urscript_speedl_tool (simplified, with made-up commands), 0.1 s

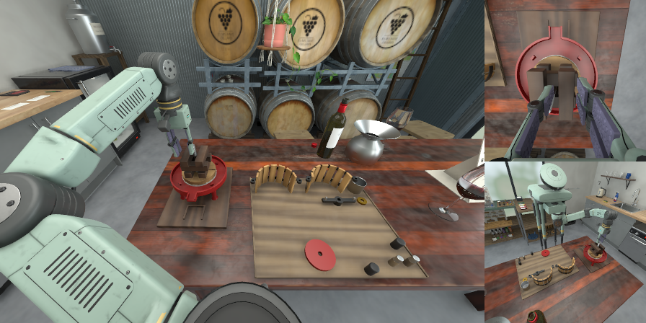R -201 327 454, 2 100 0, -100 2 2, 35. Base. Head 0 40. Camera 554, 0 64 77, 100 0 0

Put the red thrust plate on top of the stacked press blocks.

speedl(in_tool([0.081, -0.149, -0.056, -0.02, 0.00, 0.00]), a=5)
rq_move(180)
set_base([0.000, 0.000, 0.00])
set_head([0.00, 0.00])
